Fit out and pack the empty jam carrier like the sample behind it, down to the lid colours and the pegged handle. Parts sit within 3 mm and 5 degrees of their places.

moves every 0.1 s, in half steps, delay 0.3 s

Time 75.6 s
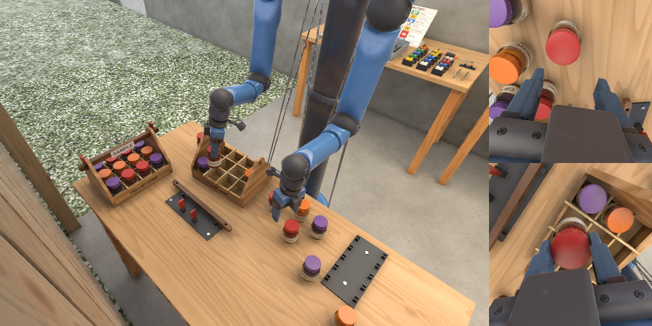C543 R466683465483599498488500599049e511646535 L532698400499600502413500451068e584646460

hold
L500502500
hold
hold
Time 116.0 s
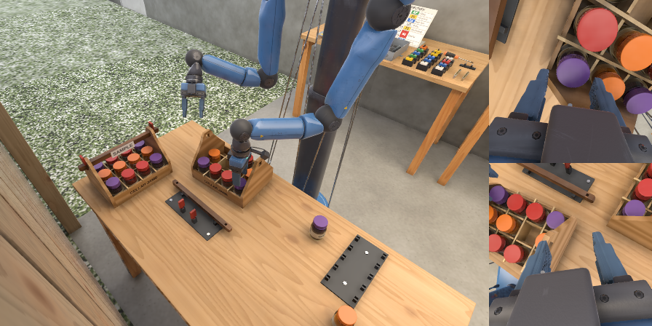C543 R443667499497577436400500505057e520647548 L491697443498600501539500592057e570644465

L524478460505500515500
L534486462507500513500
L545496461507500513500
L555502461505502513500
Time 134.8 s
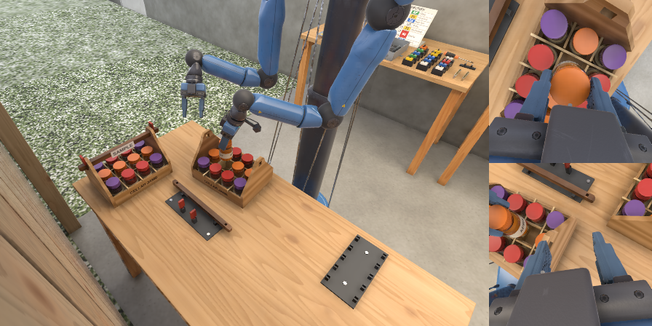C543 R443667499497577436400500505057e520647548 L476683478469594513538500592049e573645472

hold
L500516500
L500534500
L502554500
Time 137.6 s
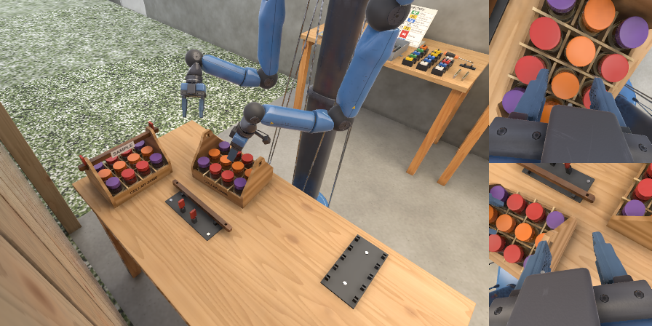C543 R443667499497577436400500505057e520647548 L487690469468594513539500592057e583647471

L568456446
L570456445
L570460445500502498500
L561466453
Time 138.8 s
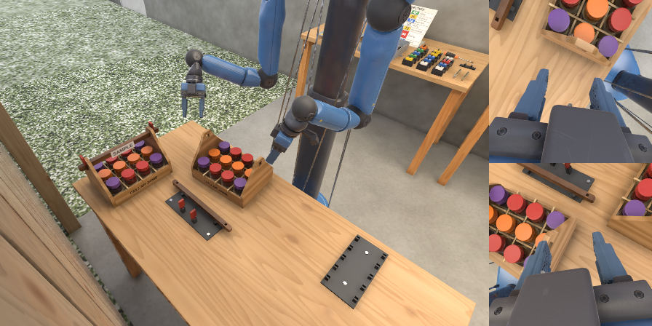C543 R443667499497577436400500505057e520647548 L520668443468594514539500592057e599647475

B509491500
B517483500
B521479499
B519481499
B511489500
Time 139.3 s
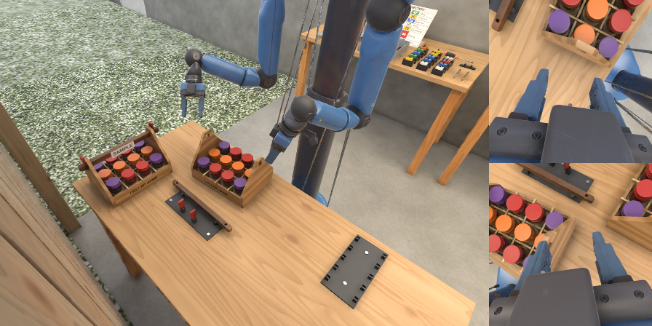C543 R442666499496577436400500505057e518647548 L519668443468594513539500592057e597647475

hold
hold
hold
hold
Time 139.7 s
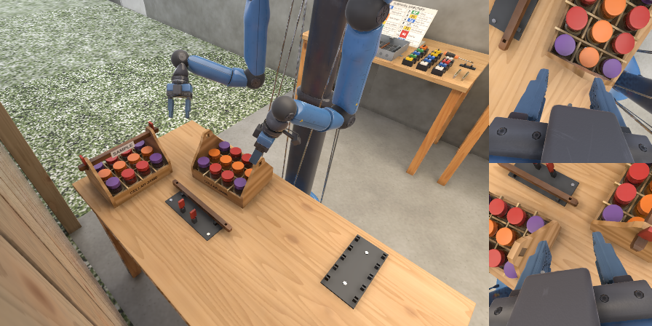C543 R428668499497577436400501506057e507647548 L504668443469594513540500592057e586647475

hold
hold
hold
hold
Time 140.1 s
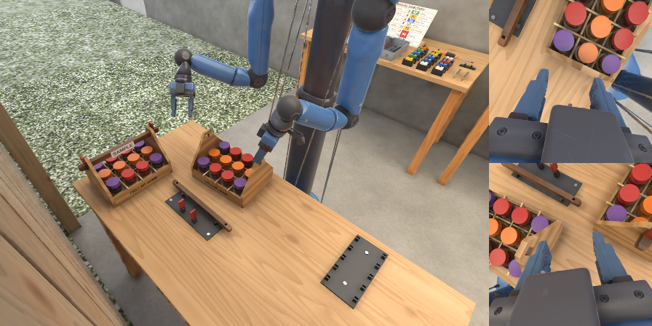C543 R433666499496577436400499505057e508647548 L509668443468594513539500592057e587647475

hold
R508508490504494501487 L494508493500492502473
R503524477508486500500 L474518485500482500500
R496540464512478499500 L452528478500472500500
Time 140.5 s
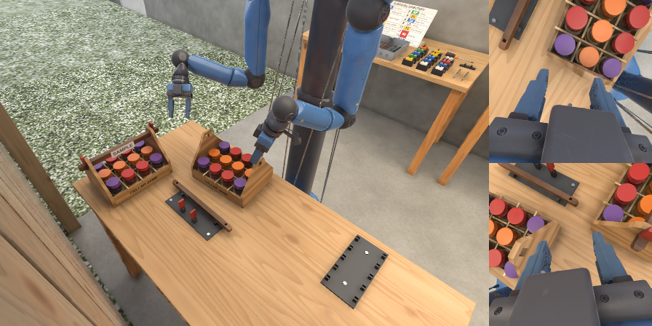C543 R429667499497577436400500506057e508647548 L506668443469594513539500592057e586647475

R490550455516474500500 L438534471500466500500
R491552451519472502500 L435536467500464500500
R495550452517472504500 L438536469500464500500
R498548453515472505500 L444534471500464500500
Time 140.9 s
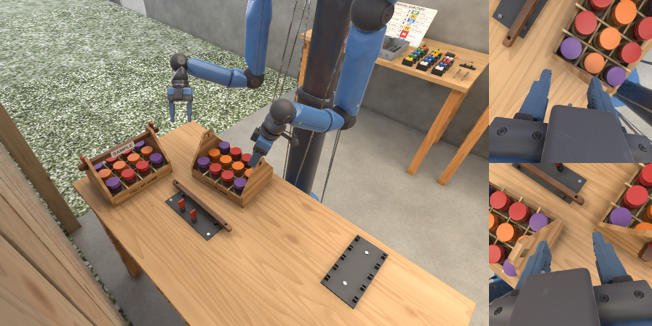C543 R431671495503580440400500495053e503647547 L502671440467594509527500596043e584647473

R498548453515472505500 L446534471500464500500
R496548454518472506500 L444534470498464502500
R494548454516472509500 L440534468498464502500
R491550453516470509500 L440536470500464500500
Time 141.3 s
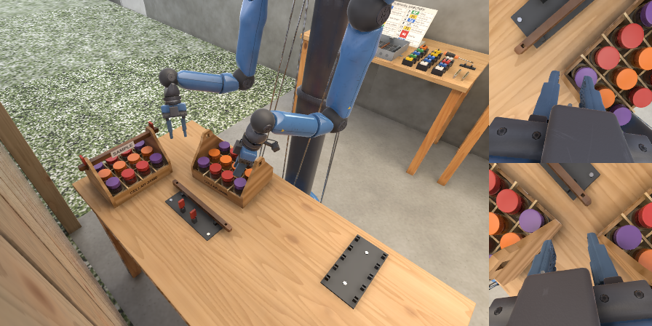C543 R429683484513588454403500474044e494647543 L487679433466594500500500600030e575647469

R491550453516472509500 L440536470500464500500
R491548453514472509500 L442534470500464500500
R492546455512472510500 L444534470500464500500
R492544457513474511500 L444534471500464500500
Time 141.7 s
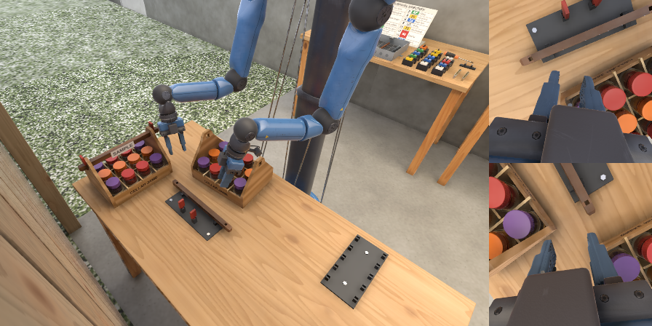C543 R428694473516594469412500453044e485644535 L475687426467594491472500596030e566646465

R493540461511476512500 L444534471498464502500
R495530470508482508500 L444532471498464502500
R496520482503490505500 L449530474500468500500
R498510492500496502500 L464522484500478500500
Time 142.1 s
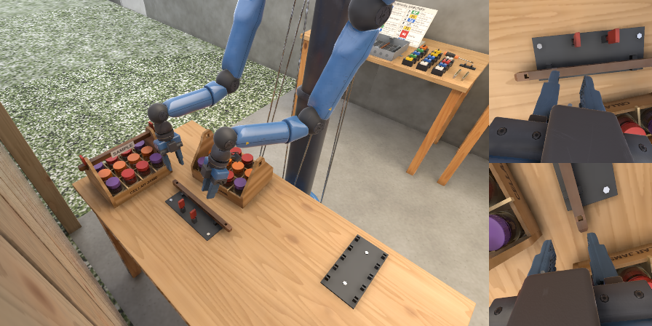C543 R426704463515597483424500435044e478641525 L461694420471594482447500585030e552642460

R500504500500498500500 L479514490500486500500
L493506495500492500500
hold
R502500500 L502502500
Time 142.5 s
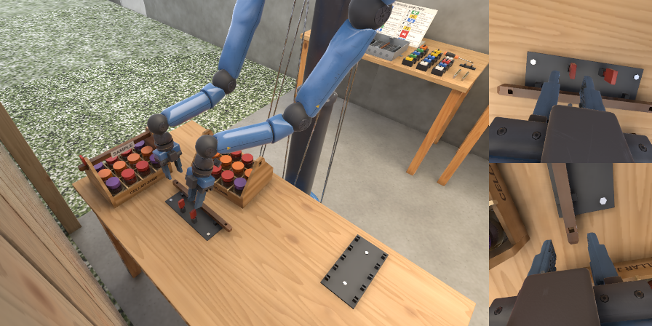C543 R425709458512599488431500428044e475638520 L450700414476594476429500570030e539635456

hold
L500504500
L498514500500502500500
L496526501
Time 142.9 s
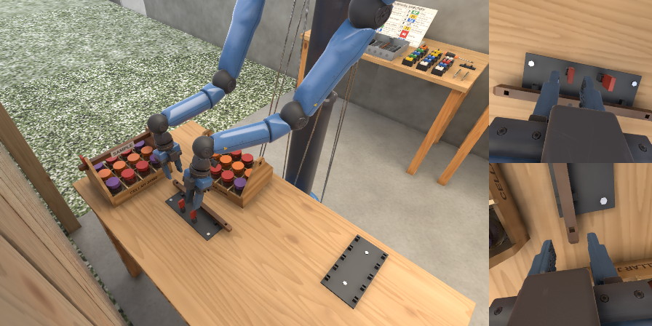C543 R425708458512599488431500428044e475638520 L449701414477594475426500567030e537634456

L496536499500502500500
L496542499
L498538498500502500500
L498532500
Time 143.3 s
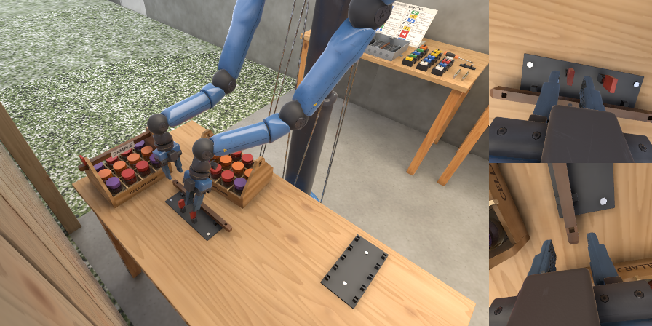C543 R425708458512599488431500428044e475638520 L449704413477594475427500568030e536634455

L498522500
L500516502
hold
hold
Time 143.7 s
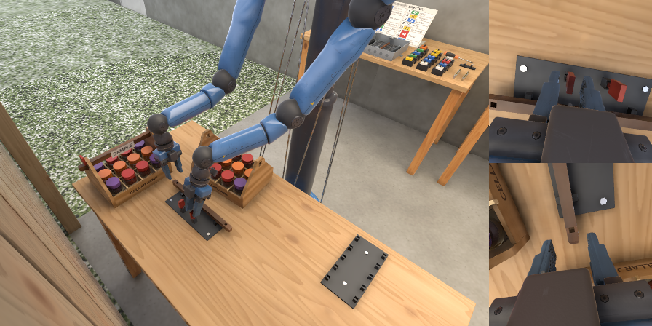C543 R425708458512599488431500428044e475638520 L448712413476594475428500569030e533631454

L500502500500500500470
hold
hold
hold
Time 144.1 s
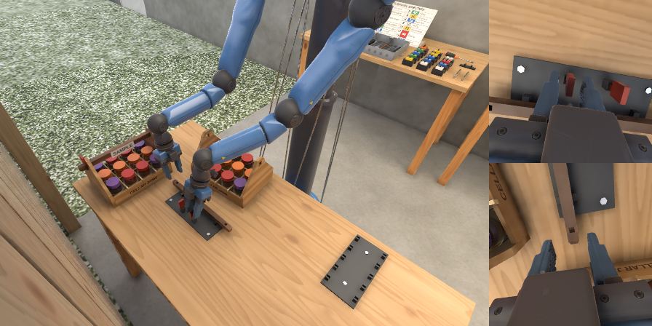C543 R425708458512599488431500428044e475638520 L448714413476594475428500569030e532631454

hold
hold
hold
hold
L500498500
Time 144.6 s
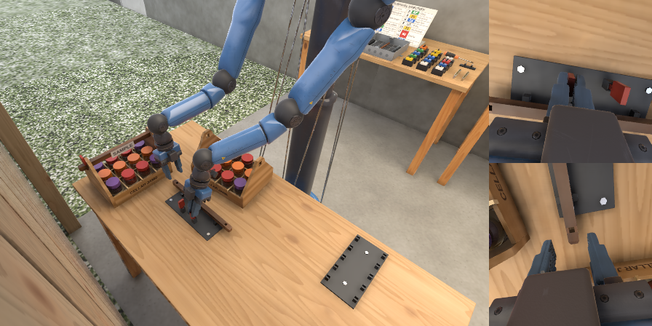C543 R425708458512599488431500428044e475638520 L448714413476594475428500569007e532631454

L500484500
L502470500
L506460501
L513454505
L534452515500498500500
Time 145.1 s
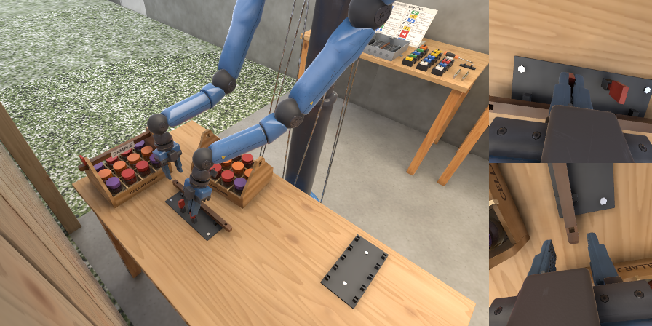C543 R425708458512599488431500428044e475638520 L448712413476594475428500569007e533631454

L559454526
L577454534502498500500
L588450538502498498500
L590452537500498498500
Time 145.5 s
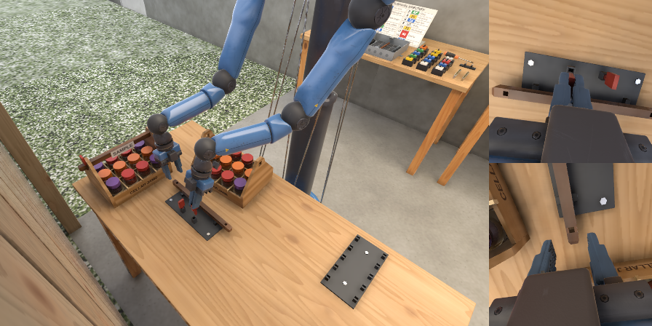C543 R425708458512599488431500428044e475638520 L452702415476594475427500569007e540636457

L590454537500496498500
L591454539
L591456539502498498500
L591456539502496500500
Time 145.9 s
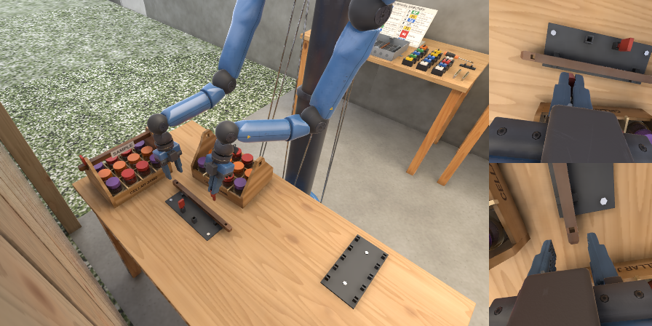C543 R425708458512599488431500428044e475638520 L470690422477594475426500568007e559644464

L591456541500496500500
L588456546498496500500
L581460551498494500500
L568468556
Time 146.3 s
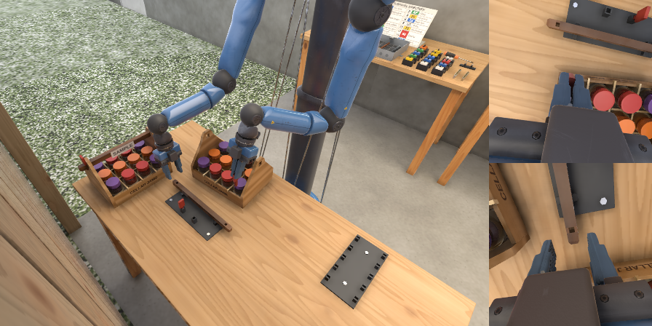C543 R425708458512598488431500428044e475638520 L490679431478594475425499566007e576647470

L550476557500496498500
L530484544
L518492527
L507500513
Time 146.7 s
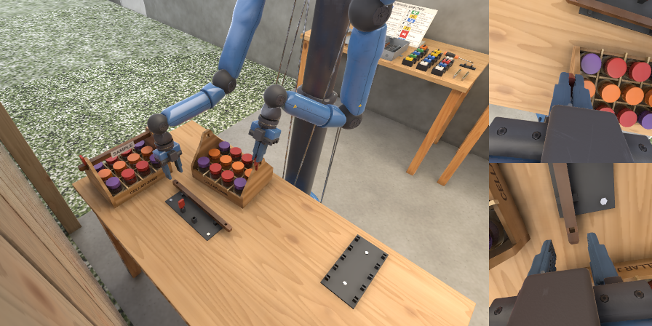C543 R425708458512599488431500428044e475638520 L508670442478594473423500563007e593647475

hold
L500502500
hold
L500502500
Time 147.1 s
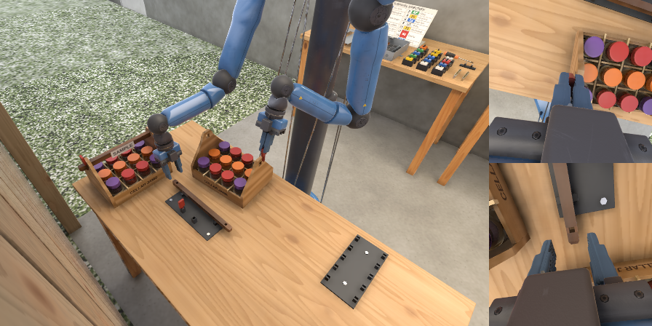C543 R425708458512599488431500428044e475638520 L513667449479594473422500562007e597646474

hold
hold
L498502502
hold
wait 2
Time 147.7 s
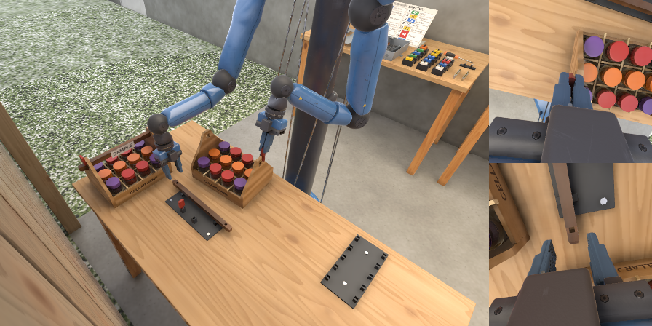C543 R425708458512599488431500428044e475638520 L513667449479594473422500562007e597646474

R498516500
R496532501
R496544499
R496550499
R498548500
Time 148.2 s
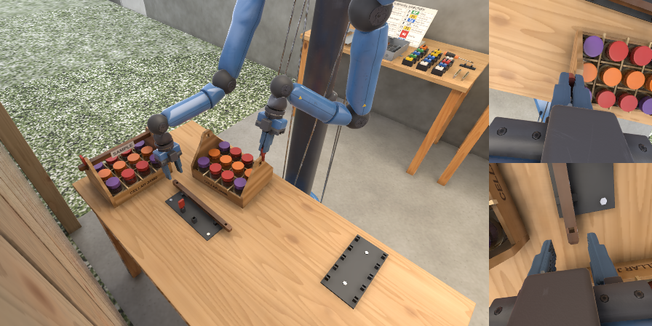C543 R425710458512599488431500428044e475638520 L513667449479594473422500562007e597646474

R498538500
R500526500
R500516500
R500510500
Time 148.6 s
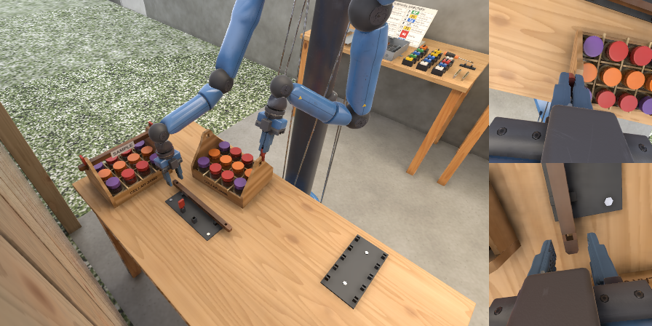C543 R424719458512598488431500428044e472636517 L513667449479594473422500562007e597646474

hold
hold
R500500500500502500460
R500502500500502500460
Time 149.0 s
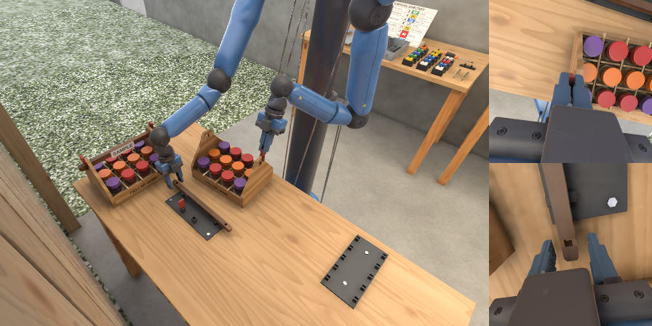C543 R424723458512599488431500428044e471635516 L513667449479594473422500562007e597646474

R500502500500500500460
hold
R500502500500500500469
R500502500
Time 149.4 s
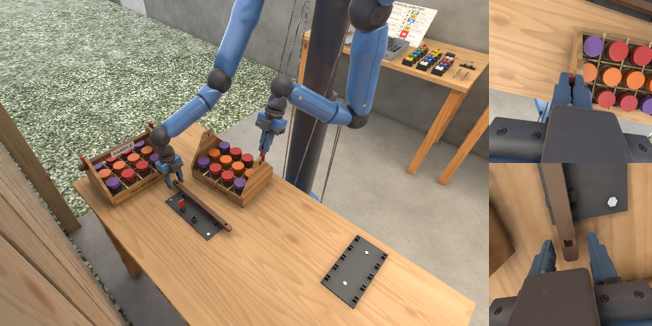C543 R424724458512599488430500428039e471635516 L513667449479594473422500562007e597646474

R500500500
R500486500
R500470502
R504464507
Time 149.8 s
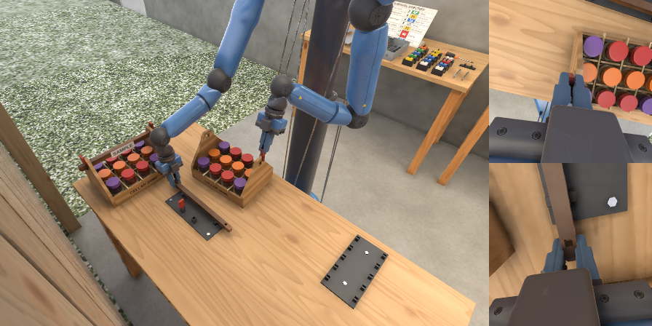C543 R424723458512599488430500428018e471635516 L513667449479594473422500562007e597646474

R508464519499502496500
R515458540497504495500
R520452561495504495500
R517450578492506494500
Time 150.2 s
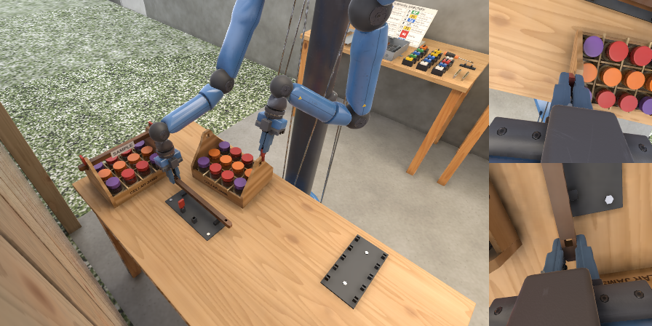C543 R425717459512599488430500428018e473637518 L513667449479594473422500562007e597646474

R510452590494508493500
R500460590495506495500
R489468589497506495500
R474476586497506497500
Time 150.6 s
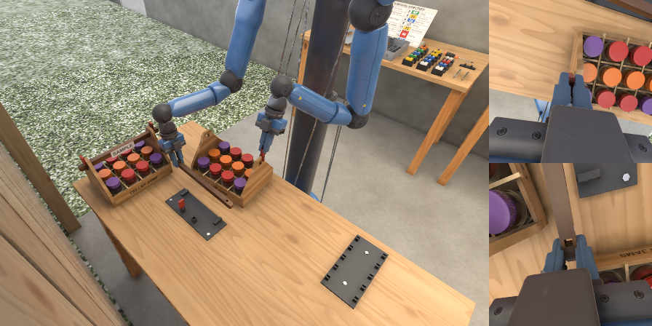C543 R428705474515597483427499431018e482643530 L513667449479594473422500562007e597646474

R462484584500506498500
R449490585500504498500
R439494583500504500500
R432498583
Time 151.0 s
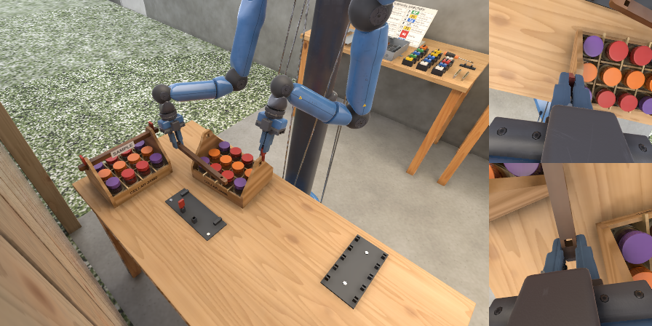C543 R424698493517596480424499435018e487645539 L513667449479594473422500562007e597646474

R428500580502502502500
R425502578
R423504577502500502500
R422504575505500503500
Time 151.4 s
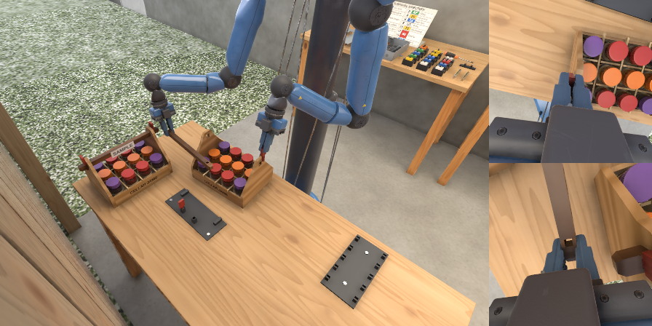C543 R411697512517596479423500437018e481644541 L513667449479594473422500562007e597646474

R424502572505498503500
R436498570505494503500
R448492563503492505500
R469488552503490503500
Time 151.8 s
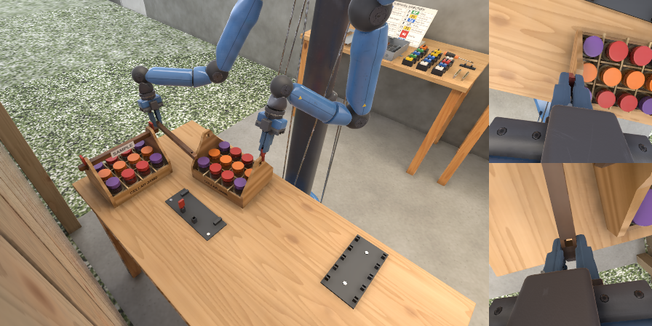C543 R394697529515597482423500436018e467639544 L513667449479594473422500562007e597646474

R485482544503488503500
R504474536503484503500
R519468529502480502500
R521474520502484502500
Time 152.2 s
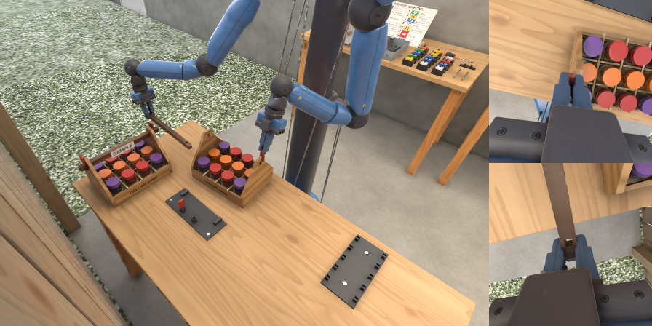C543 R384695542514598485428500431018e456634548 L512667449479594473422500562007e597646474

R517484511502490502500
R509492504500494500500
hold
hold
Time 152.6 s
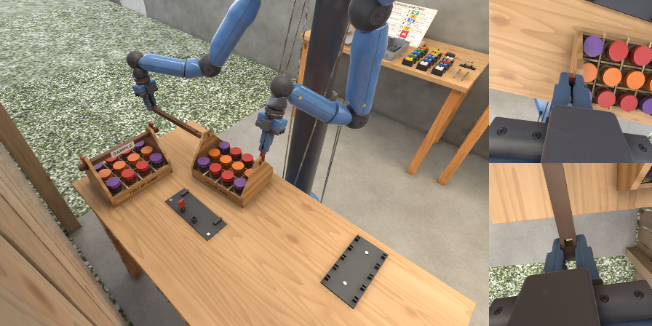C543 R387689547513599489437500423018e459635550 L513667449479594473422500562007e597646474

hold
hold
R503502497
R507502494500500498500
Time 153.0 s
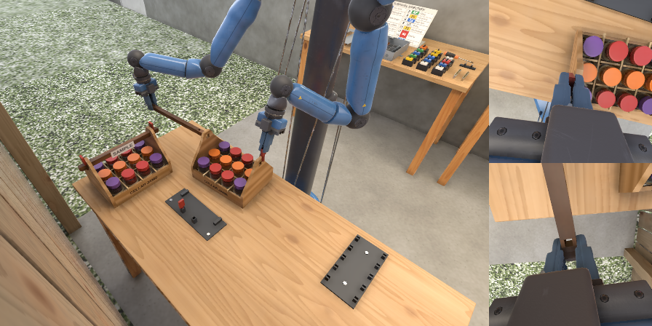C543 R388688548513599489438500421018e460636550 L512667449479594473422500562007e597646474

R508502492
R506502492
R506502492
R509500494
R509500494
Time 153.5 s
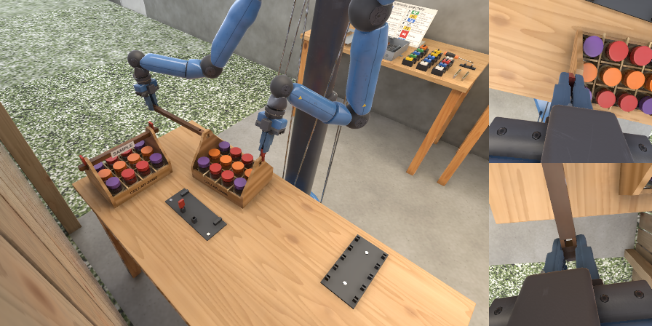C543 R389688547514598489438500421018e461636549 L513667449479594473422500562007e597646474

R509502494
R509502494
R509502494
hold
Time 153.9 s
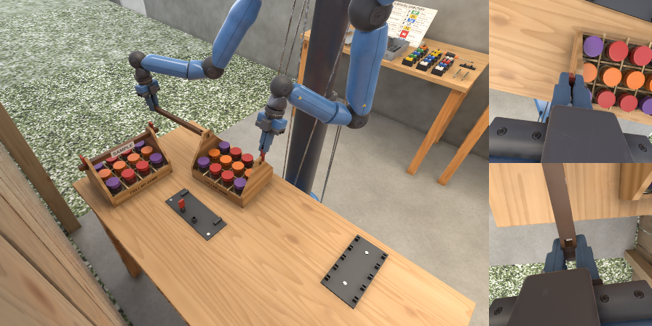C543 R391688545514598489438500421018e462637549 L513667449479594473422500562007e597646474

hold
hold
R514500489
R531500475
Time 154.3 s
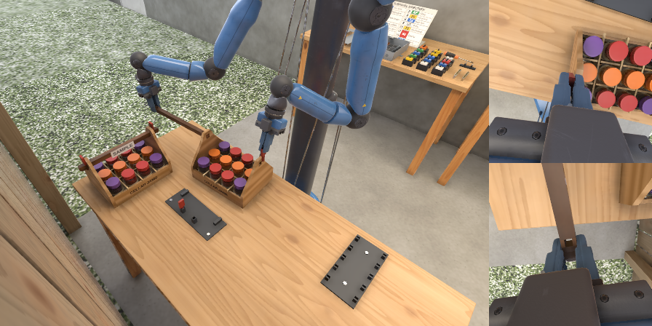C543 R392688544514598489438500421018e464638548 L513667449479594473422500562007e597646474

R550502460
R563502451
R570502445
R570502445
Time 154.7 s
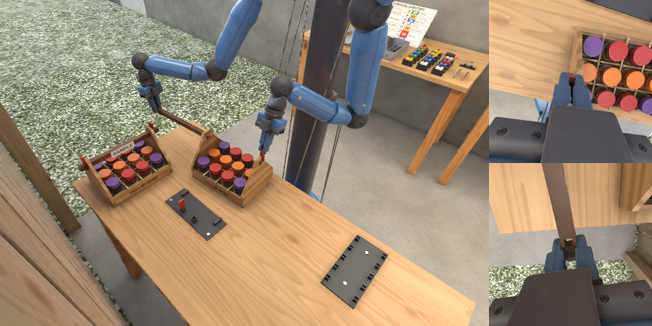C543 R395688541514599490438500421018e467639547 L512667449479594473422500562007e597646474

R568502448
R563502451
R554502457
R549502462
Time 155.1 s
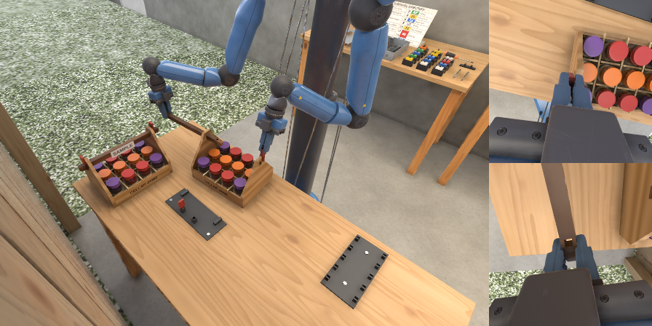C543 R410688530513599490438500421018e480644545 L513667449479594473422500562007e597646474

R547502463
R545502463
R540502468
R535502472
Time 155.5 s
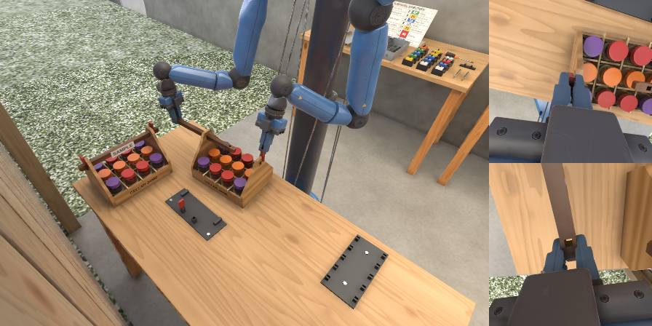C543 R423688520513599490438500421018e491646544 L513667449479594473422500562007e597646474

R533502474
R531500475
R531500475
R529502475
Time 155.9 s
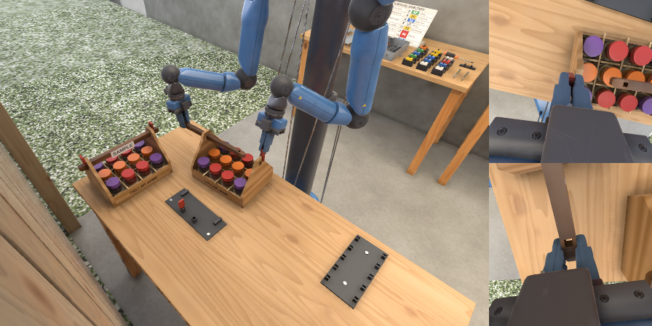C543 R432688513514599490438500421018e498647545 L513667449479594473422500562007e597646474

R526502478
R521502483
R510502490
hold
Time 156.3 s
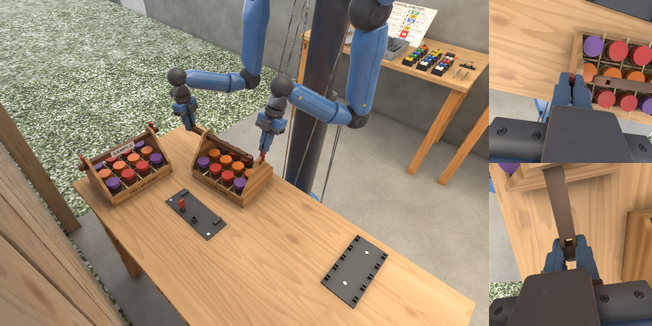C543 R439688508514599490439500421018e502647546 L513667449479594473422500562007e597646474

hold
R500500500
R502500498
R505502497
R507502494
